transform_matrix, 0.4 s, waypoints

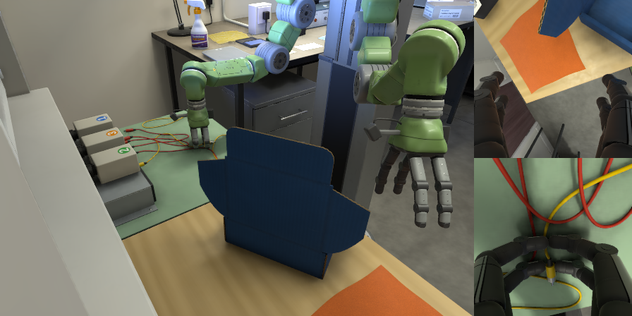R 412 -191 -3, 1 0 -100, -35 -94 0, 0, tips 19 -12 128, 18 2 131, -18 9 130, -18 -17 130. L 350 519 220, 22 26 -94, -48 -81 -34, 126, tips 18 74 147, 18 -74 147, -18 -74 147, -18 74 147. Base. Camera 838 744 619, -44 -71 -55, -84 54 -2
right matrix: 0.937 -0.348 0.005 0.412 -0.348 -0.937 0.003 -0.191 0.004 -0.004 -1.000 -0.003; gripper: 0.000; thumb: 0.019 -0.012 0.128; index: 0.018 0.002 0.131; middle: -0.018 0.009 0.130; ring: -0.018 -0.017 0.130
left matrix: 0.849 -0.481 0.218 0.350 -0.526 -0.809 0.262 0.519 0.051 -0.338 -0.940 0.220; gripper: 0.126; thumb: 0.018 0.074 0.147; index: 0.018 -0.074 0.147; middle: -0.018 -0.074 0.147; ring: -0.018 0.074 0.147
base: 0.000 0.000 0.000

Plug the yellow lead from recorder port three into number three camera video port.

right matrix: 0.937 -0.349 -0.001 0.410 -0.349 -0.937 0.003 -0.190 -0.002 -0.003 -1.000 -0.001; thumb: 0.019 0.006 0.117; index: 0.018 -0.023 0.107; middle: -0.018 -0.020 0.108; ring: -0.018 0.012 0.110
left matrix: 0.849 -0.481 0.218 0.351 -0.526 -0.809 0.262 0.519 0.050 -0.337 -0.940 0.219
base: 0.000 0.000 0.001
